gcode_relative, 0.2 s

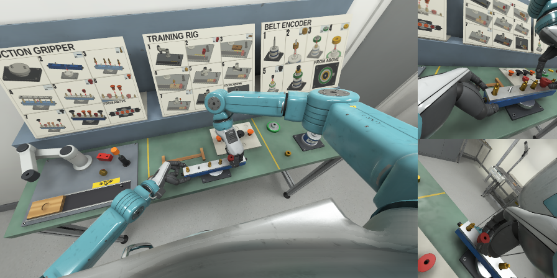R 369 -173 88, 1 0 -100, -98 -18 -1, 25, tips 15 26 124, 21 66 126, 4 67 125. L 367 5 44, 0 -79 -62, -100 -1 1, 17, tips 17 -26 124, 17 -70 125, 6 -45 63. Base. Head -14 54. Camera 106 -18 615, 56 -14 -81, -25 -97 0

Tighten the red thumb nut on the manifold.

T1 G91 G1 X-0.4 Y0.2 Z-0.1 A0.1 B0.3 C-3.8 S19.4
T2 G91 G1 X0.0 Y0.0 Z0.0 A0.0 B0.0 C0.0 S1.2
